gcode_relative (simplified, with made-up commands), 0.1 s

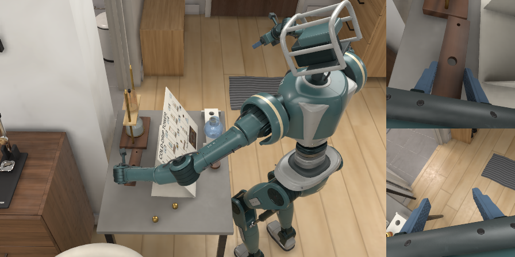R 533 -250 328, 64 5 -77, 9 -100 0, 76. L 399 579 79, 50 -43 -75, -65 -76 0, 47. Base. Camera -552 974 1450, 54 -41 -74, -59 -81 2

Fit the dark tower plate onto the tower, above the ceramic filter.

T2 G91 G1 X4.5 Y-3.9 Z21.2 A0.2 B0.0 C-2.0 S36.8
